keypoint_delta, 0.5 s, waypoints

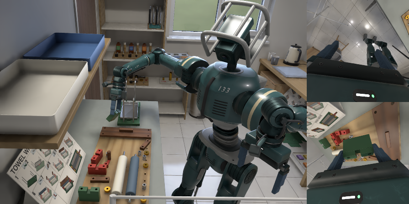R -171 682 1171, -11 92 -39, 18 40 90, 84. L 322 517 555, 0 100 0, -53 0 85, 110. Base. Camera 887, 2 47 88, 100 -4 0

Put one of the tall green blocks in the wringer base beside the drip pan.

R512442598561542553462488542 L500500500
